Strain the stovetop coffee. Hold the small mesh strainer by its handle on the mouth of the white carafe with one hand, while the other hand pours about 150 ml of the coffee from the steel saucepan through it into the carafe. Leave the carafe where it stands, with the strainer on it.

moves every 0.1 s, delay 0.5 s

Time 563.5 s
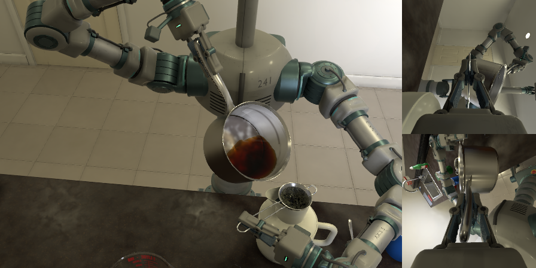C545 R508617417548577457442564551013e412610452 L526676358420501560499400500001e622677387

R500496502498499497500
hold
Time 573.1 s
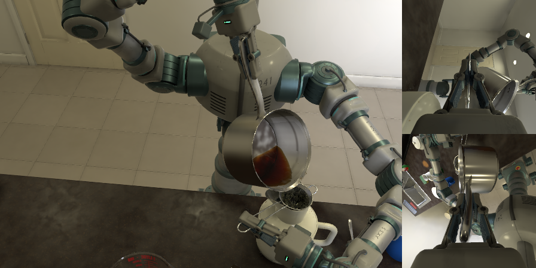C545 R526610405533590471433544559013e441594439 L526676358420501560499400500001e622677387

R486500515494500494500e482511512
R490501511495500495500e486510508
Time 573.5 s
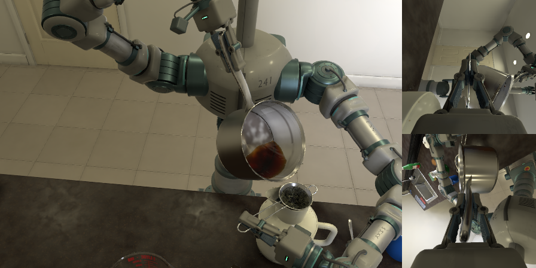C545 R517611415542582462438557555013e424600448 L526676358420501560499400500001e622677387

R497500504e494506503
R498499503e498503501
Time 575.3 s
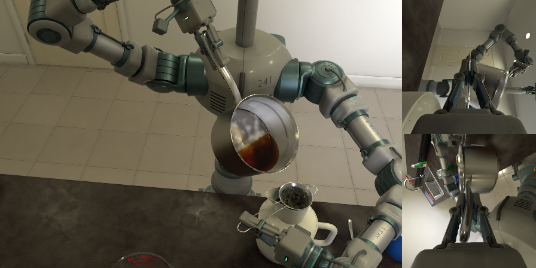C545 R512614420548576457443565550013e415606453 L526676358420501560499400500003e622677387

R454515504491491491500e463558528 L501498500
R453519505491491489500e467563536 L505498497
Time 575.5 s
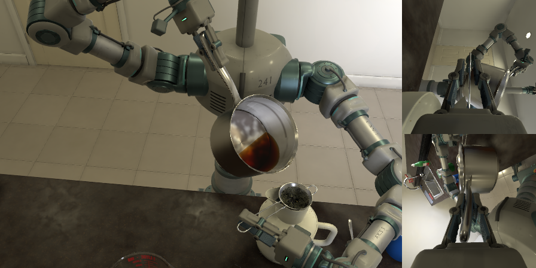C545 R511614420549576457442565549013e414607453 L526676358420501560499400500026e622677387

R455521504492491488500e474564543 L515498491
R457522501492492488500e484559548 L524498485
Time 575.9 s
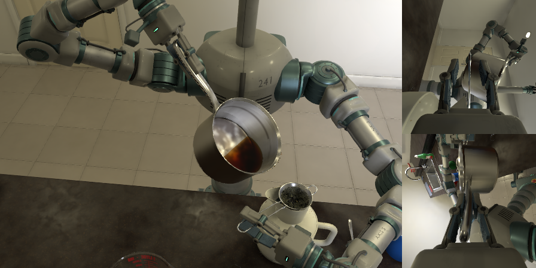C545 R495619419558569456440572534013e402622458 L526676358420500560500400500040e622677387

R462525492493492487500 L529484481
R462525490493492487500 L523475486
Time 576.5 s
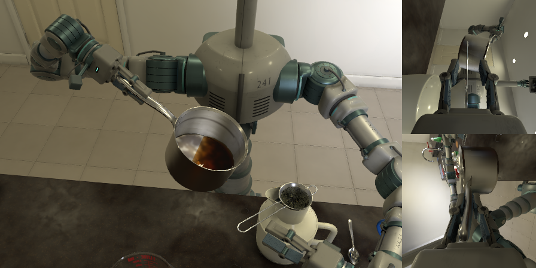C545 R466637417580547463453588512013e389659487 L540674347420501560499400500040e622676387

R471529481496491489500e497496481 L502498501
R475531482497491489500
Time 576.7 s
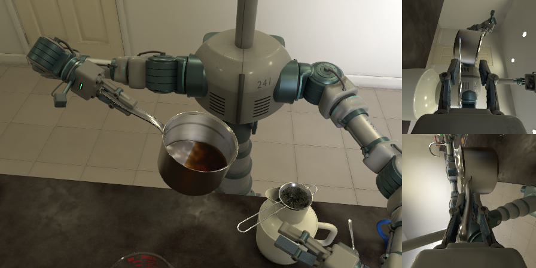C545 R455645414587538468462592504014e391666497 L545668344420501560499400500040e621672385

R483537487498494491500
R492541492498497494500
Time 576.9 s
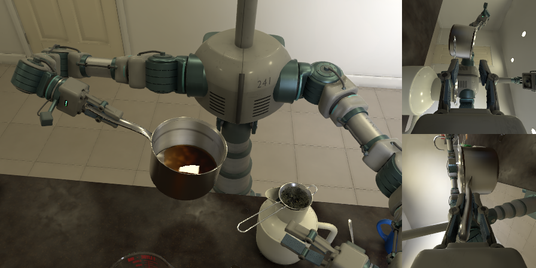C545 R449651411591532473467594501014e391667498 L546665343420501560499400500040e620671385

R499536498499498496500 L502498502
R502527502
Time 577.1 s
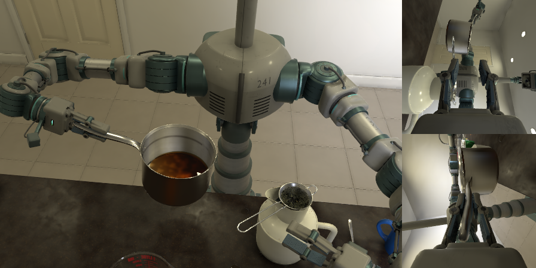C545 R439660406595524480474597496014e390667494 L546665342420501560499400500040e620669385

R503519502
R503514502
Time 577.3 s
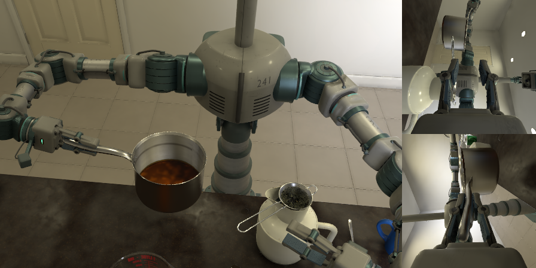C545 R434669402597520485479598494014e389666490 L546665342420501560499400500040e620669385

R502512502
R502511502
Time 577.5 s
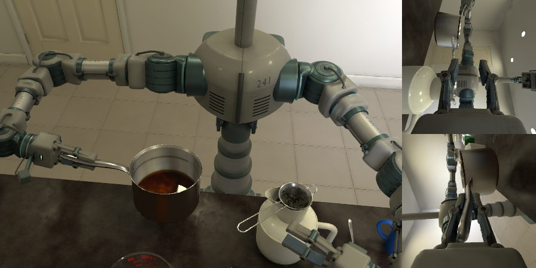C545 R433677401597520485479598493014e389666490 L546665342420501560499400500040e620669385

R502510502
R502510502
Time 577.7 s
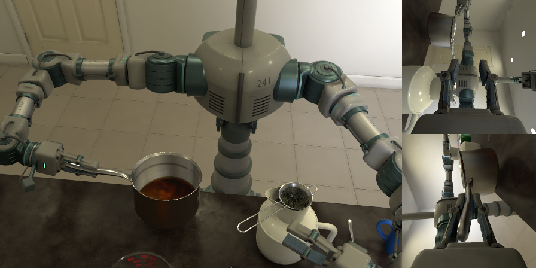C545 R433684401597521486478597493014e389666489 L547665342420501560499400500040e620669385

R502510502
R502510502
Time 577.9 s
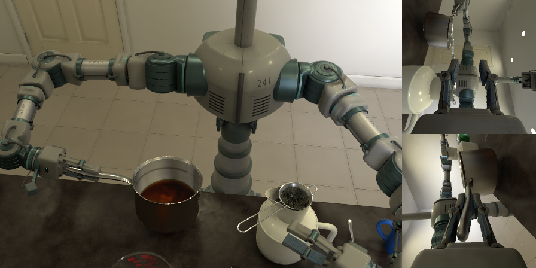C545 R433688401597520486478597493014e389666488 L547665342420501560499400500040e620669385

R502508502500499496500
R502506501
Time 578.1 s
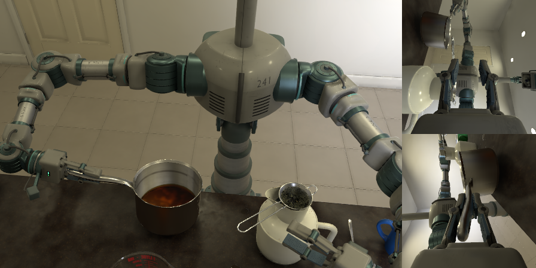C545 R433691401597521486478597493014e389666488 L547665342420501560499400500040e620669385

R502502501500500496500
R501499502500500496500
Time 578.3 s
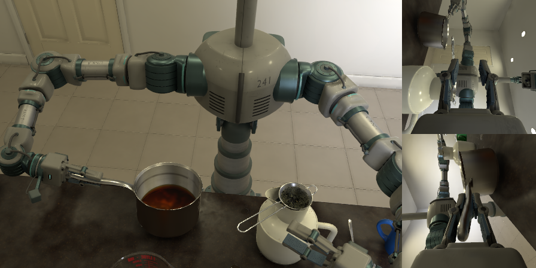C545 R433693401597520486479597493014e389666487 L547665342420501560499400500040e620669385

hold
R502497502
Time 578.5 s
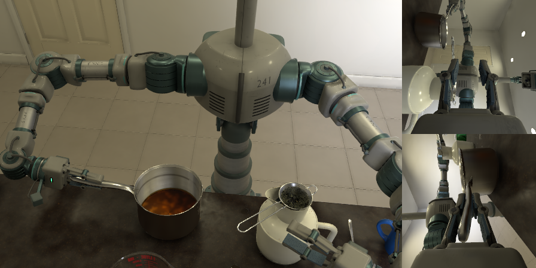C545 R433697401597520487479598494014e389665486 L547665342420501560499400500040e620669385

hold
hold
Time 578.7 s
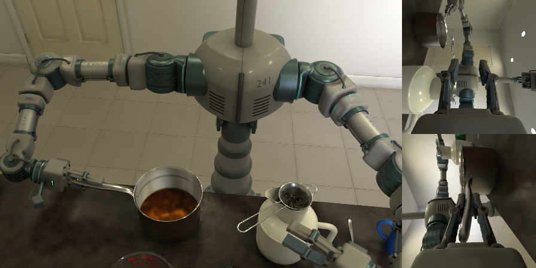C545 R434698401597519487480598493014e389665486 L547665342420501560499400500040e620669385

hold
R502498501
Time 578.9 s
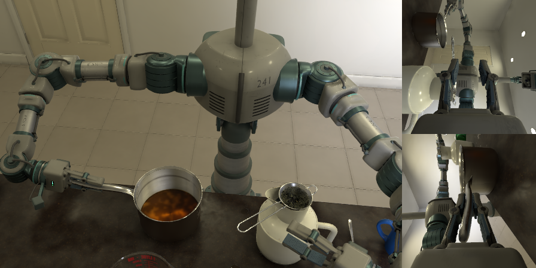C545 R433698401597518487481598494014e389665485 L547665342420501560499400500040e620669385

hold
R502498502
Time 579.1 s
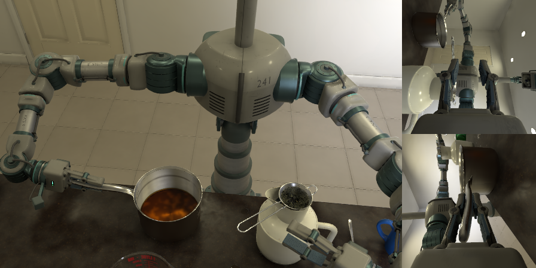C545 R433698401597518486481598494014e389665485 L547665342420501560499400500040e620669385

R502500502501500501539
hold
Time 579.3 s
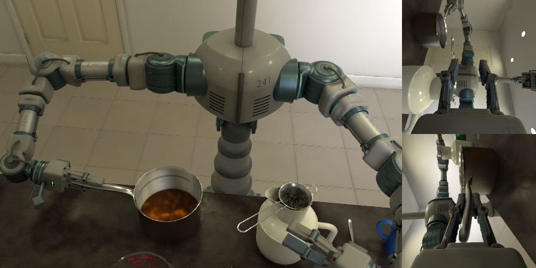C545 R433698401597518487481598494013e389665485 L546665342420501560499400500040e620669385

hold
R501498501
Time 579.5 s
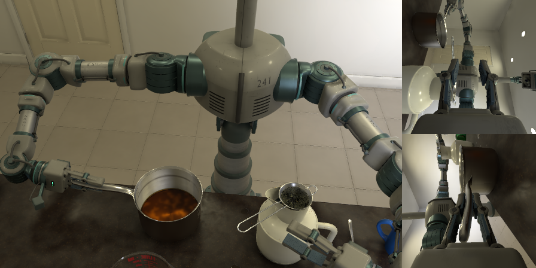C545 R433698401597518487481598494013e389665485 L547665342420501560499400500040e620669385

hold
hold
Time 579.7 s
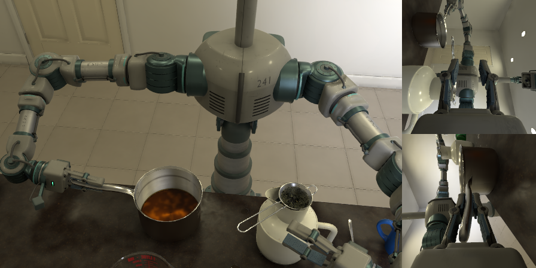C545 R433699401597519487481598494014e389665485 L547665342420501560499400500040e620669385

hold
hold
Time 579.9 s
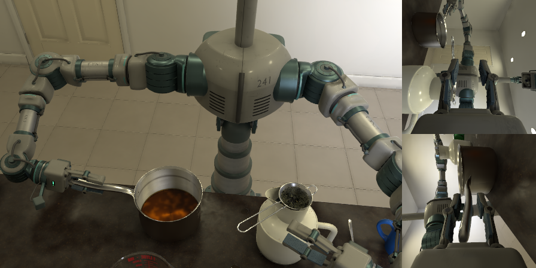C545 R434699401597520487479598495040e389665485 L547665343420501560499400500040e620669385

hold
hold
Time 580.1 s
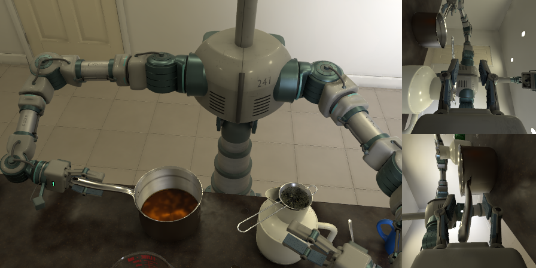C545 R434699401597519487480598495053e389665485 L547665342420501560499400500040e620669385

R498498501
R484495503
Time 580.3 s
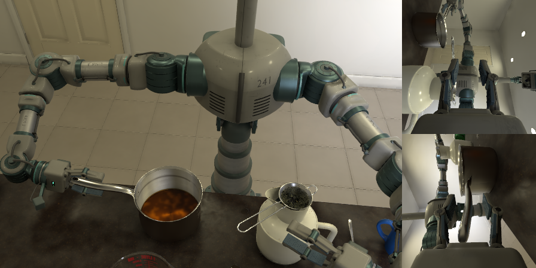C545 R434699401597519487480598495053e389665485 L547665342420501560499400500040e620669385

R469492505
R463491506
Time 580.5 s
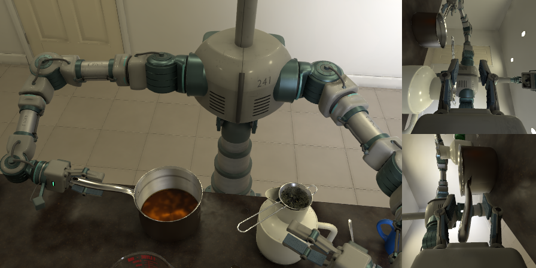C545 R434699401597519487480598495053e389665485 L547665342420501560499400500040e620669385

R463489506
R465485505
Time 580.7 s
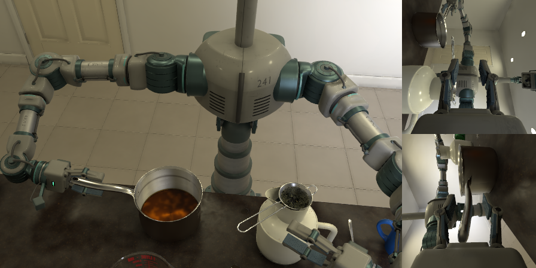C545 R434699401597519487480598495053e389665485 L547665342420501560499400500040e620669385

R470479504
R479470504
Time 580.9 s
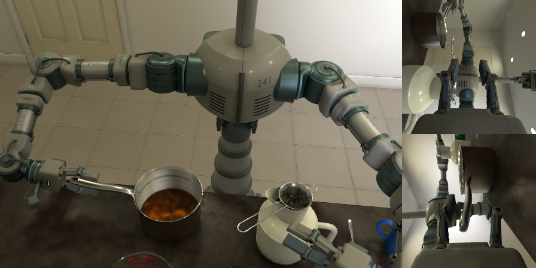C545 R426697402597519487480598495053e389665485 L547665342420501560499400500040e620669385

R487462503
R491460503
